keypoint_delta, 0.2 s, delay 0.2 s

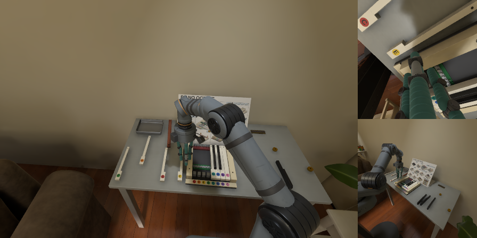R 34 706 482, 4 97 -23, -7 23 97, 35. Base. Camera 798, 0 67 75, 100 0 0

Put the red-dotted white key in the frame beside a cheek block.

R469499491443508530508499515 B500500500
